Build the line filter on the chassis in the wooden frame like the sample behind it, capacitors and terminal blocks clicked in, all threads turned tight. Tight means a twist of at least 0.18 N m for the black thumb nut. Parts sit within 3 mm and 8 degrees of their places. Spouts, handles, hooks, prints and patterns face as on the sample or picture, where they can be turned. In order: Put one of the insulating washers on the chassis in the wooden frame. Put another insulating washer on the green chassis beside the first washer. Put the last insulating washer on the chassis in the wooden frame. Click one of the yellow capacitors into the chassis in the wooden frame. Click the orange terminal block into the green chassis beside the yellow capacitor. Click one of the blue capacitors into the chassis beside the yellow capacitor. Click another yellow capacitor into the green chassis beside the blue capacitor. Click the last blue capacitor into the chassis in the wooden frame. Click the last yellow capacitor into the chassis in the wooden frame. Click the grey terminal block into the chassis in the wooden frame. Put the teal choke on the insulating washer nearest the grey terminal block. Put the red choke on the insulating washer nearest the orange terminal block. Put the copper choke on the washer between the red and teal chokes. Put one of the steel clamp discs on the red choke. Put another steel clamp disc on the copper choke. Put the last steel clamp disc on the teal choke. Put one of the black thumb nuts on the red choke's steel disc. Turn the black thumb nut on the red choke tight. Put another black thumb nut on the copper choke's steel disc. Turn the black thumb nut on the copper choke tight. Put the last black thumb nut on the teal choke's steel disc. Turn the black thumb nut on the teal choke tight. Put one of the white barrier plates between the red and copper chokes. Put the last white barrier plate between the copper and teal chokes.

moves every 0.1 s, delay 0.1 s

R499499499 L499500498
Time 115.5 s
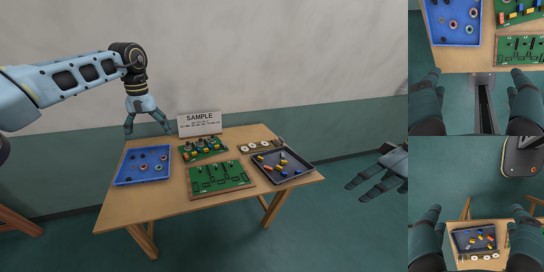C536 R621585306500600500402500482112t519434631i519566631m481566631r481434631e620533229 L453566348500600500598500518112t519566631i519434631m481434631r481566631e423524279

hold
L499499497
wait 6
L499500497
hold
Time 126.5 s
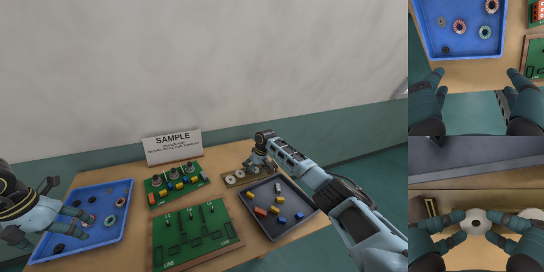C536 R567643370500600500404500471027t519479609i519522609m481522609r481478609e590586296 L407603286500600500598500518099t519557632i519442632m481442632r481558632e373555218

R453468468 Lt500489500i500511500m500511500r500489500
R448476464 Lt500489500i500511500m500511500r500489500
R445486463 Lt500488500i500512500m500512500r500488500
R444494463e488508503 Lt500488500i500511500m500511500r500489500
R444498462 Lt500490500i500511500m500511500r500489500
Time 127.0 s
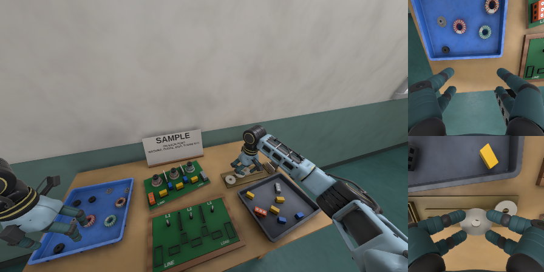C536 R548632358501600501404501471027t519479609i519522609m481522609r481478609e592588295 L407603286500600500598500518067t519541631i519457631m481457631r481543631e373555218

R444499462 Lt500495500i500505500m500505500r500495500
R444500462 Lt500497500i500505500m500505500r500495500
R443500462e475505509 Lt500498499i500503499m500503499
R444500463e475498513 Lt500494499i500509499m500509499r500491499
R444499463e473495514 Lt500498500i500503500m500503500r500497500
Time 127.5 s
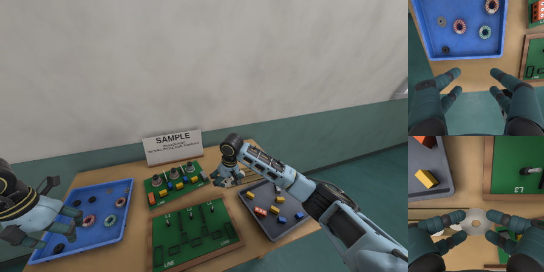C536 R523632341501600501404501471027t519479609i519522609m481522609r481478609e583592297 L407603286500600500598500518047t519531631i519467631m481467631r481533631e373555218

R444500463e468498512 Lt500501500i500501500m500501500r500500499
R444500462e464496512 Li500498500m500498500r500502500
R445500462e460498510 Lt500502500
R445499463e458495510
R445499463e455494508
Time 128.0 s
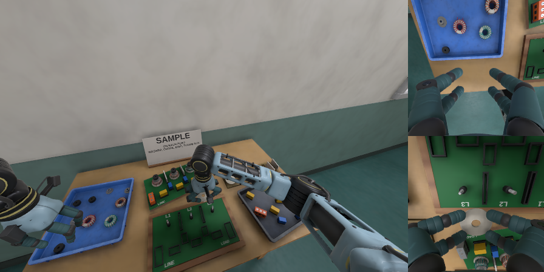C536 R498632325501600501404501471027t519479609i519522609m481522609r481478609e569590303 L407603286500600500598500518044t519530631i519470631m481470631r481530631e373555218

R446499463e453495504
R449500465
R454500468
R465504476
R476507483
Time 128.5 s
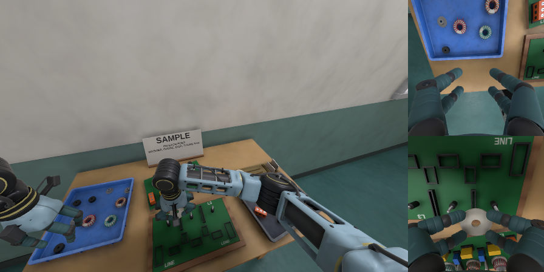C536 R474632310501600500404501471027t519479609i519522609m481522609r481478609e549589304 L408603286500600500598500518045t519530631i519470631m481470631r481531631e373555218

R488507491
hold
hold
hold
R501502500
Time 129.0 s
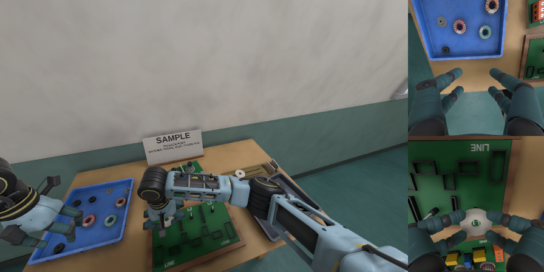C536 R467634306500600500404500471027t519479609i519522609m481522609r481478609e543590302 L408603286500600500598500518045t519530631i519470631m481470631r481531631e373555218

R501505500
R502510500
R502513499
R502516499
R501518499
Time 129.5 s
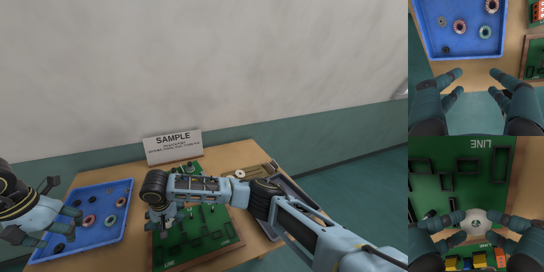C536 R468638306500600500404500471027t519479609i519522609m481522609r481478609e544591302 L408603286500600500598500518045t519530631i519470631m481470631r481531631e373555218

R501517499
R501515499
R501511499
R501508500
hold
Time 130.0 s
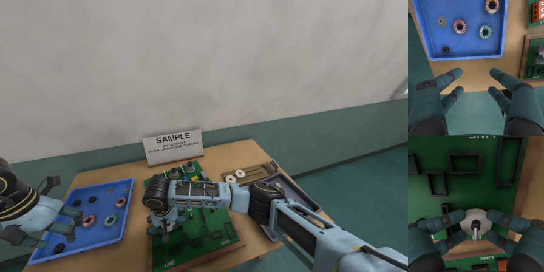C536 R468645306500600500404500471027t519479609i519522609m481522609r481478609e544593300 L408603286500600500598500518045t519530631i519470631m481470631r481531631e373555218

hold
R501500499
hold
hold
Rt500502499i500497499m500496498r500504498
Rt500499500i500500499m500500501r500500501
Rt500498500i500502500m500502500r500498500
Rt500497500i500503500m500503500r500497500
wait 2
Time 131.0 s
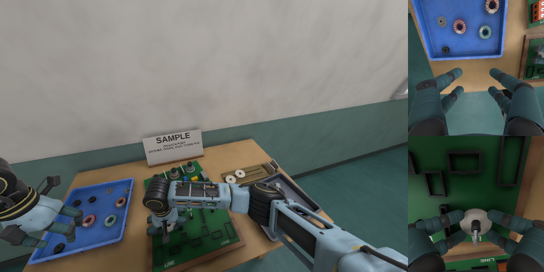C536 R468645306500600500404500471031t519476609i519524609m481524609r481476609e544594300 L408603286500600500598500518045t519530631i519470631m481470631r481531631e373555218

R501496499
R501490499
R501480500
R501470500
R503466501500502500500
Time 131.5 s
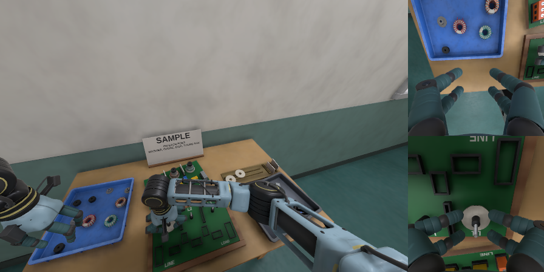C536 R468641306500600500404500471033t519475609i519525609m481525609r481475609e544593301 L408603286500600500598500518045t519530631i519470631m481470631r481531631e373555218

R508471504500505500500t500499501i500501501
R518481512500511500500
R529490521499519500500
R540496529499526500500
R547499534500531500500e540495506
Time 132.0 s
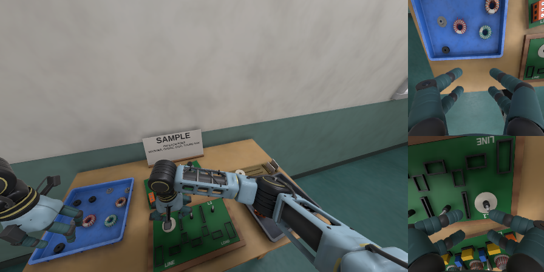C536 R475631311500600500401500487035t519475610i519525610m481525609r481475609e548590303 L408603286500600500598500518045t519530631i519470631m481470631r481531631e373555218

R551500537500534499500e544490506
R552500539500535499500e543490503
R553500539500536499500
R553500539500535500500
R553499538501535500500
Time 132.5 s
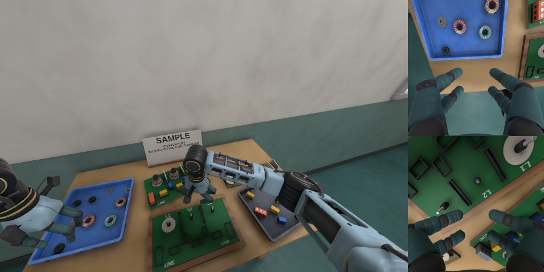C536 R497632328500600500408500539035t519475610i519525610m481525609r481475609e567588304 L407603286500600500598500518045t519530631i519470631m481470631r481531631e373555218

R553499538501535500500
R552499539500535499500
R552500539500536499500
R551502537500534499500
R548507534501532500500
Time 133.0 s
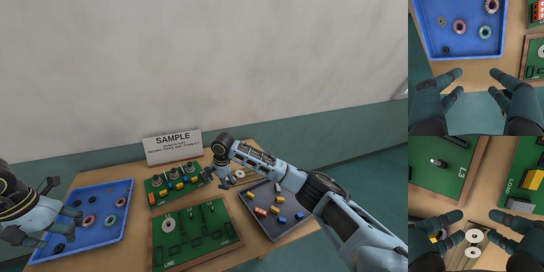C536 R519632345500600499441500581035t519475610i519525610m481525609r481475609e580587301 L407603286500600500598500518045t519530631i519470631m481470631r481531631e373555218

R540511528501526500500
R528513520501519500500
R517511512501511499500
R508506505501505499500
hold
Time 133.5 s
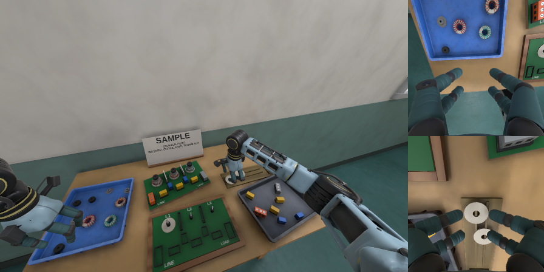C536 R533636356500600500470500595035t519475610i519525610m481525609r481475609e585587299 L407603286500600500598500518045t519530631i519470631m481470631r481531631e373555218

hold
R500500499500500500500
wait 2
R501506499
R501512499
R501517499
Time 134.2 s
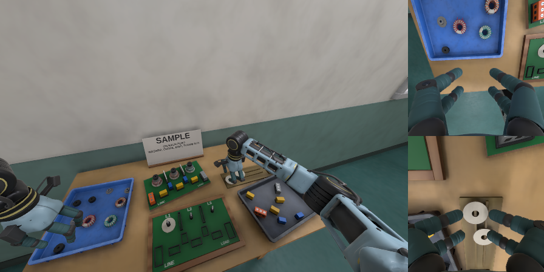C536 R534638356500600500471500596035t519475610i519525610m481525609r481475609e585587299 L407603286500600500598500518045t519530631i519470631m481470631r481531631e373555218

R501516499
R501514498
R501511499
R501507499
R501504499
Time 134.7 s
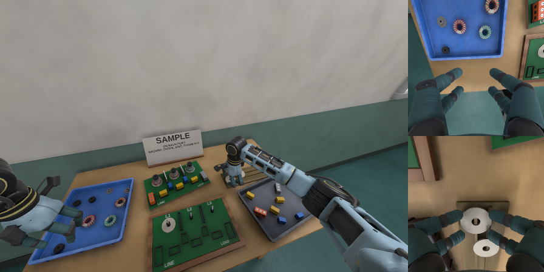C536 R534644356500600500471500596035t519475610i519525610m481525609r481475609e584589298 L407603286500600500598500518045t519530631i519470631m481470631r481531631e373555218

R501502499
hold
Rt500504499i500496499m500495500r500505500
hold
Rt500504500i500495500m500495500r500505500
Rt500501499i500499499m500499499r500501499
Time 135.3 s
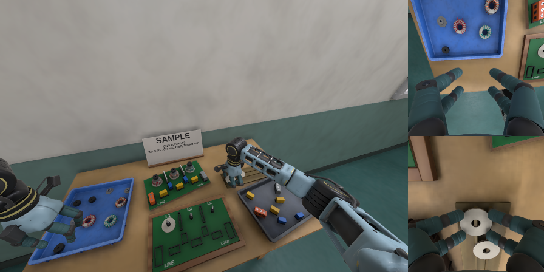C536 R534645356500600500471500596030t519477609i519523609m481522609r481478609e584590298 L407603286500600500598500518045t519530631i519470631m481470631r481531631e373555218

Rt500502498i500497498m500496497r500504497
Rt500503497i500495497m500494496r500506496
Rt500504498i500494497
Rm500493497r500507497
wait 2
R500494499
R500487499e502493503
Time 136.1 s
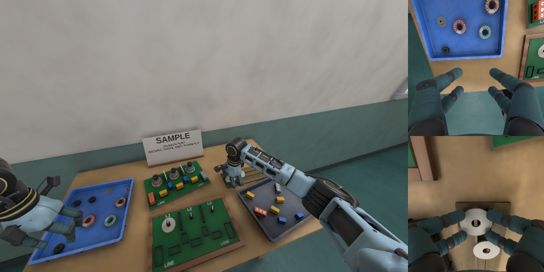C536 R534645356500600500471500596028t519478609i519522609m481522609r481478609e584590298 L407603286500600500598500518045t519530631i519470631m481470631r481531631e373555218

R501475499
R500466499
R496468495
R490475489
R479486478
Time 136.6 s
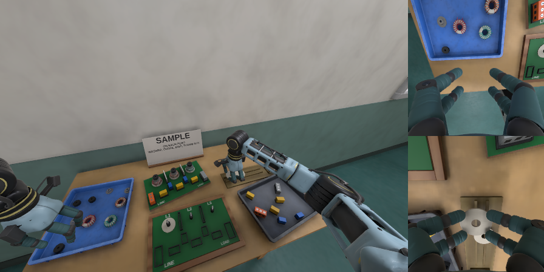C536 R533635355500600500471500596028t519478609i519522609m481522609r481478609e586586299 L407603286500600500598500518045t519530631i519470631m481470631r481531631e373555218

R468493468
R459498460
R454500455
R452500453
R452500452e476509504
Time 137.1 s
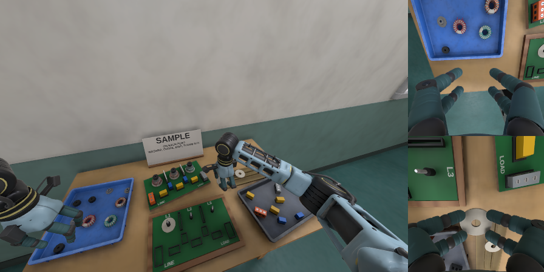C536 R519631342500600500471500596028t519478609i519522609m481522609r481478609e582589300 L407603286500600500598500518045t519530631i519470631m481470631r481531631e373555218

R452500452e475502507
R453499453e473498509
R455499455e471494510
R460500459e471497507
R469504468e476501503
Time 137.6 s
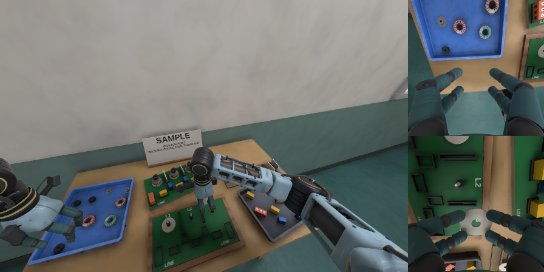C536 R498631321501600500471500596028t519478609i519522609m481522609r481478609e570590303 L407603286500600500598500518045t519530631i519470631m481470631r481531631e373555218

R479508478
R490507488
hold
hold
hold
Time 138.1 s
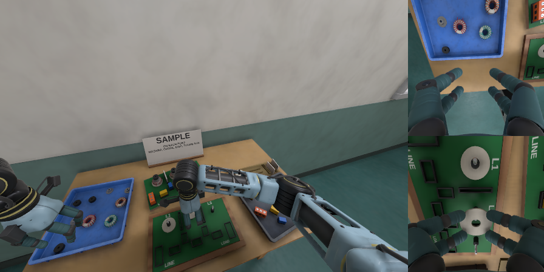C536 R488634312501600500471500596028t519478609i519522609m481522609r481478609e563591303 L408603286500600500598500518045t519530631i519470631m481470631r481531631e373555218

hold
R501502500
R501506500
R502510499
R502514499
R501516499
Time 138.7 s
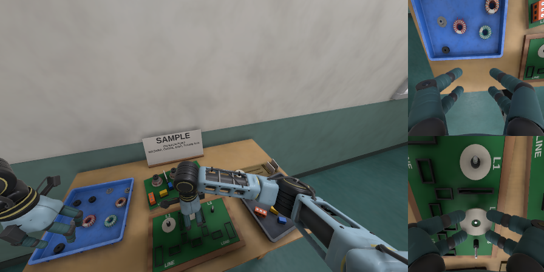C536 R489636312500600500471500596028t519478609i519522609m481522609r481478609e563592303 L407603286500600500598500518045t519530631i519470631m481470631r481531631e373555218

R501518500
R501517499
R501515499
R501512499
R501508500
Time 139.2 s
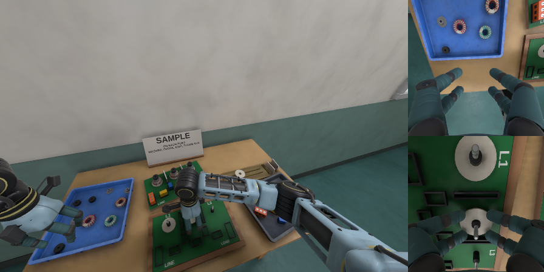C536 R489644312500600500471500596028t519478609i519522609m481522609r481478609e564594301 L407603286500600500598500518045t519530631i519470631m481470631r481531631e373555218

R501505499
hold
R501500499
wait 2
Rt500502499i500497498m500496498r500503498
Rt500501500i500501500m500501500r500501500
Rt500498500i500502500m500502500r500498500
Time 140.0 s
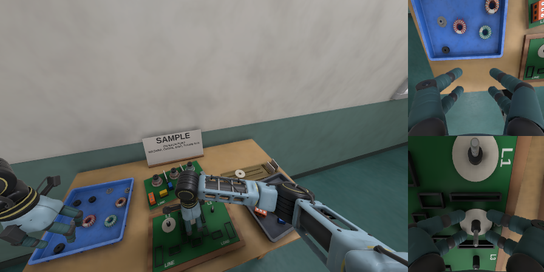C536 R488646312500600500471500596028t519478609i519522609m481522609r481478609e564595301 L407603286500600500598500518045t519530631i519470631m481470631r481531631e373555218

Rm500503500r500497500
hold
hold
R501496499
R501491499
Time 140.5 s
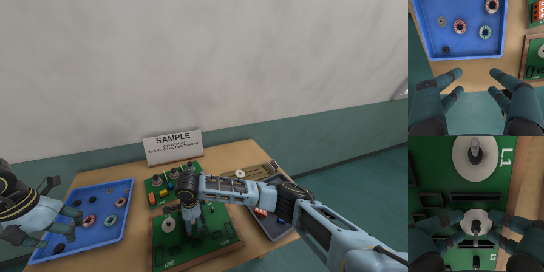C536 R488646312500600500471500596032t519476609i519524609m481525609r481476609e564595301 L407603286500600500598500518045t519530631i519470631m481470631r481531631e373555218

R503481502t500499501i500501501
R507470505r500499500
R515466513
R525470521
R535480530
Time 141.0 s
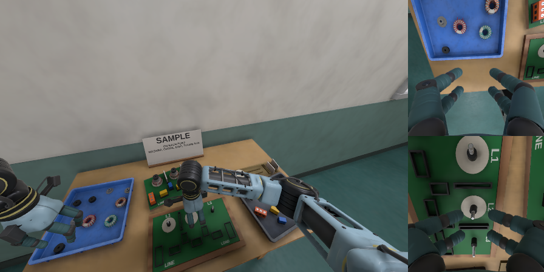C536 R492635315500600500471500596033t519475610i519525610m481525609r481475609e566592302 L408604286500600500598500518045t519530631i519470631m481470631r481531631e373555218

R542490537
R546497540e533487498
R548499541e532486497
R548499541
R548499541
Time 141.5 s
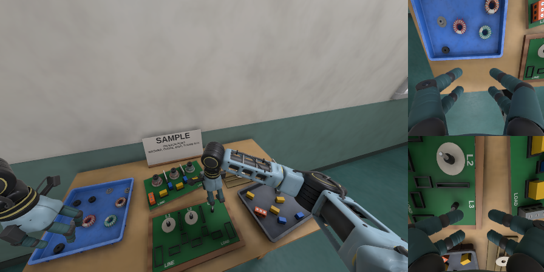C536 R510632332500600500471500596033t519475610i519525610m481525609r481475609e579586302 L407603286500600500598500518045t519530631i519470631m481470631r481531631e373555218

R548500541
R548500541
R547500541
R547499541
R545501540
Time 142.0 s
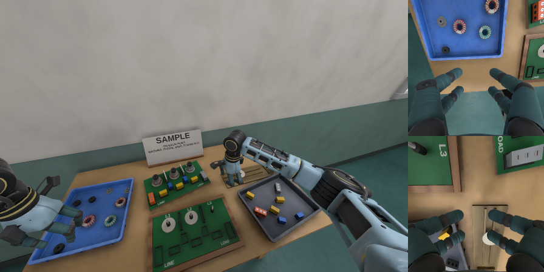C536 R531632350500600499471501596033t519475610i519525610m481525609r481475609e588582300 L407603286500600500598500518045t519530631i519470631m481470631r481531631e373555218

R542507537
R535511530
R525513521
R515511512
hold
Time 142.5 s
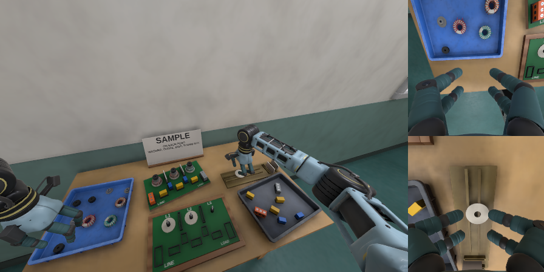C536 R547635364500600499471501596033t519475610i519525610m481525609r481475609e589580300 L407603286500600500598500518045t519530631i519470631m481470631r481531631e373555218

hold
hold
hold
hold
R501506499
R501512499
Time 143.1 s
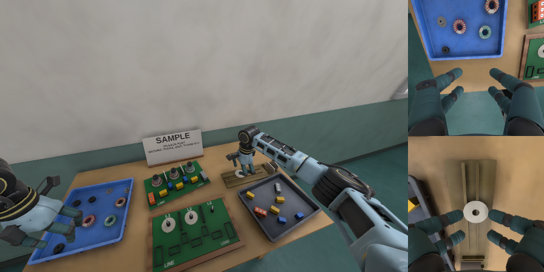C536 R548637365500600500471500596033t519475610i519525610m481525609r481475609e589580300 L407603286500600500598500518045t519530631i519470631m481470631r481531631e373555218

R500517499
R500517499
R500514499
R500510499
R500507499
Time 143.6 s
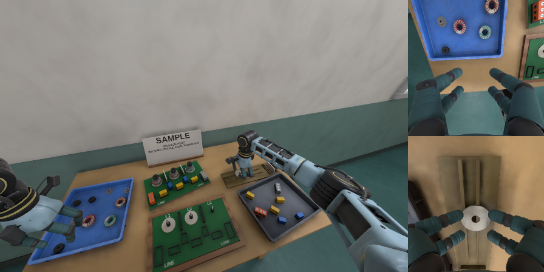C536 R548643365500600500471500596033t519475610i519525610m481525609r481475609e588583300 L407603286500600500598500518045t519530631i519470631m481470631r481531631e373555218

R501504499
R501502499
hold
Rt500504500i500496500m500495500r500505500
hold
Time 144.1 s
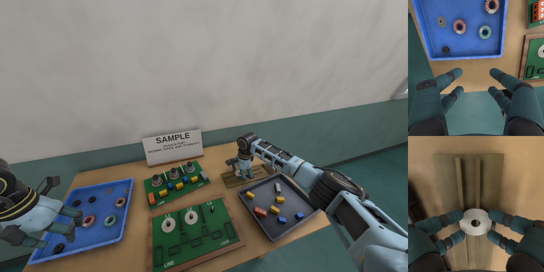C536 R548645365500600500471500596033t519475610i519525610m481525609r481475609e587583300 L407603286500600500598500518045t519530631i519470631m481470631r481531631e373555218

Rt500500499i500495500m500495500r500501500
Rt500501498i500498498m500499499r500502498
R500500500t500502498i500496497m500498498r500504497
hold
Rt500503499i500496498m500496498r500506497
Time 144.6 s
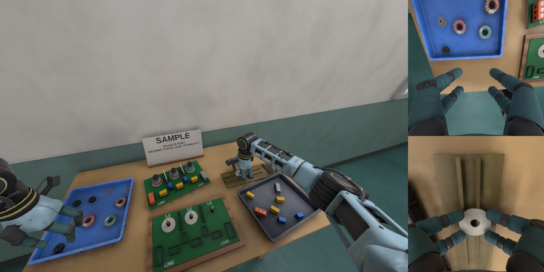C536 R548645365500600500471500596028t519477609i519521609m481521609r481476609e587583300 L407603286500600500598500518045t519530631i519470631m481470631r481531631e373555218

Rt500504499i500495498r500506498
Rt500504498i500494497m500495497r500507497
Ri500493497m500494497
Rt500504498r500507497
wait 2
R497494494
R492487488e506494499
R482475477
R473466467
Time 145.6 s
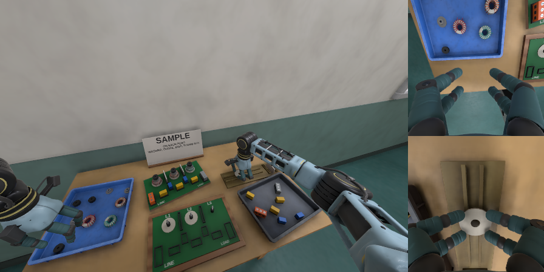C536 R546642363500600500471500596028t519477609i519521609m481521609r481477609e588583299 L407603286500600500598500518045t519530631i519470631m481470631r481531631e373555218

R466468457
R461475452
R459486449
R458493448
R458498448
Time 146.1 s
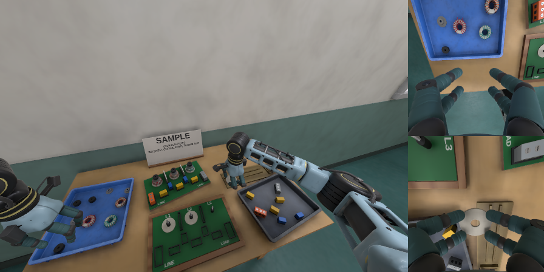C536 R530632344501600501471499596028t519477609i519521609m481521609r481477609e591582298 L407604286500600500598500518045t519530631i519470631m481470631r481531631e373555218

R459499449
R461500451
R465501456e482509505
R473504466
R482507477
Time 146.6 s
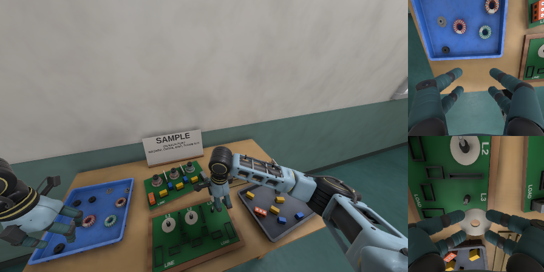C536 R513632323501600501471500596028t519477609i519521609m481521609r481477609e585587299 L407603286500600500598500518045t519530631i519470631m481470631r481531631e373555218

R491506488
R497504494
R500501498
hold
hold
R501502499
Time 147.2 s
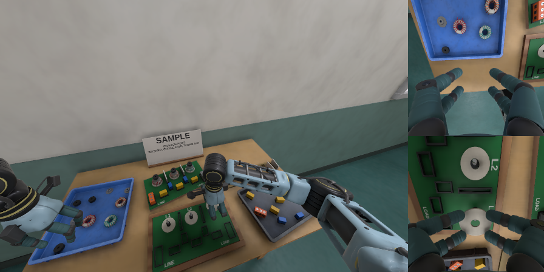C536 R509634319500600500471500596028t519477609i519521609m481521609r481477609e582588300 L407603286500600500598500518045t519530631i519470631m481470631r481531631e373555218

R502506499
R502511499
R501514500t500505497m500493496
R501516500
R501518499
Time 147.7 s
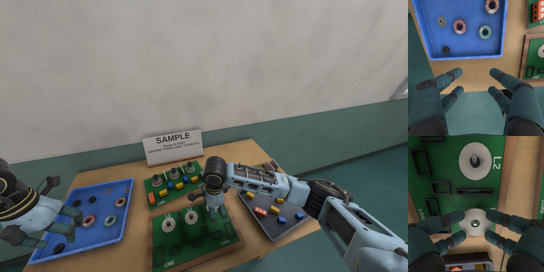C536 R509638319500600500471500596028t519477609i519521609m481521609r481477609e583590299 L407603286500600500598500518045t519530631i519470631m481470631r481531631e373555218

R501517499
R501515499
R501512499
R500509499
hold
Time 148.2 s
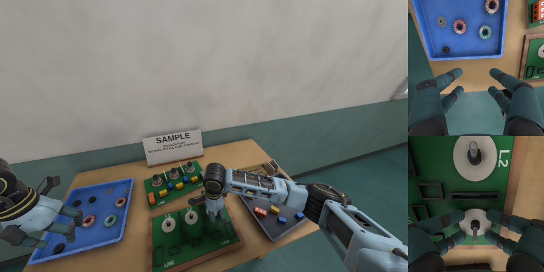C536 R509645319500600500471500596028t519477609i519521609m481521609r481477609e583592298 L407603286500600500598500518045t519530631i519470631m481470631r481531631e373555218

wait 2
Rt500504498i500495498m500495497r500505498
Rt500501499i500498499m500498499r500502499
Rt500499500i500501500m500501500r500499500
Rt500498501i500503500m500503500r500498501
hold
Rt500499500
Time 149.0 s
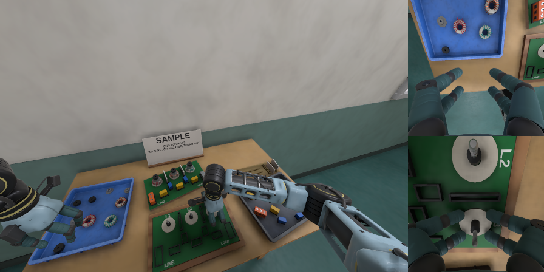C536 R509646319500600500471500596029t519477609i519522609m481522609r481477609e582592297 L407603286500600500598500518045t519530631i519470631m481470631r481531631e373555218

R501499500r500499500
R501495500
R501490499
R501481499i500501500m500501500
R501475499
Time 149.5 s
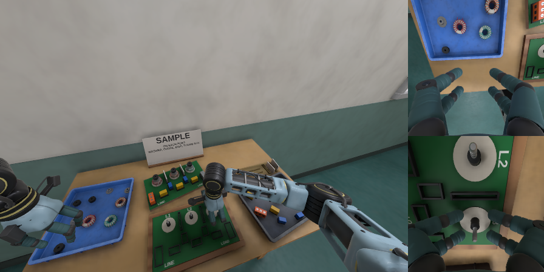C536 R509643319500600500471500596032t519476609i519524609m481524609r481475609e582592298 L407603286500600500598500518045t519530631i519470631m481470631r481531631e373555218

R501476500
R501482499
R501490499
R501495499
hold
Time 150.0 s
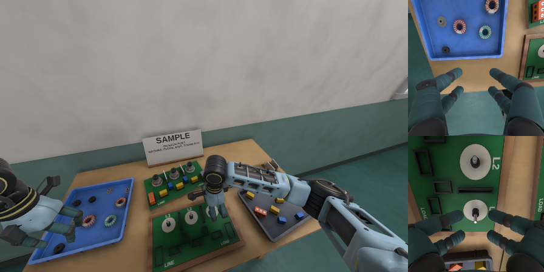C536 R509635319500600500471500596033t519476609i519525609m481525609r481475609e583590299 L407603286500600500598500518045t519530631i519470631m481470631r481531631e373555218

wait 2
Rt500499501i500500501m500500501
Rt500495507i500505507m500505507r500495507
Rt500483517i500518517m500518517r500482517
Rt500470520i500532521m500532521r500468521
Rt500467514i500532515m500532515r500468515
Rt500478506i500525506m500526506r500474506
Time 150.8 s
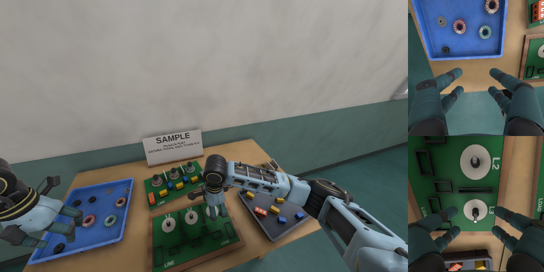C536 R509635319500600500471500596066t519458626i519541625m481540625r481460625e583589299 L407603286500600500598500518045t519530631i519470631m481470631r481531631e373555218

Rt500488501i500514501m500514501r500486501
hold
hold
R503496500500498500500t500505500i500493500m500493500r500506500
R506492500500495500500t500512500i500488500m500488500r500512500
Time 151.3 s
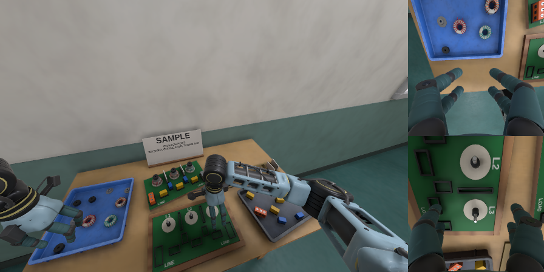C536 R509635319500600500471500596112t519434631i519566631m481566631r481434631e583589299 L407603286500600500598500518045t519530631i519470631m481470631r481531631e373555218

R512485500500489500500i500489500m500488500r500511500
R519480500500484500500t500510500i500489500m500489500r500511500
R527480501500477500500t500510500i500489500m500489500r500511500
R533485502500471500500t500510500i500489500m500489500r500511500
R537491502500466500500t500510500i500489500m500489500r500511500
